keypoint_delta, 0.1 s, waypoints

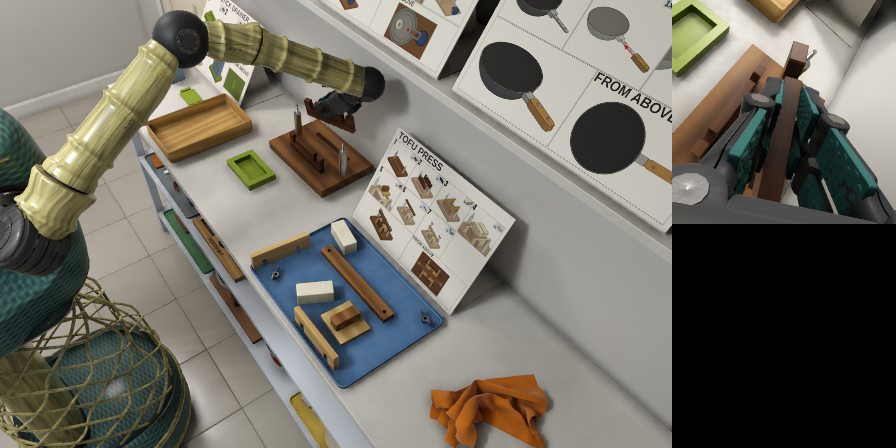R -38 955 1346, -51 68 53, 57 -20 80, 14. Base. Camera 1187, 0 73 68, 100 1 0

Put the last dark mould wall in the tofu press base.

R494554555531496536524504507 B500500499
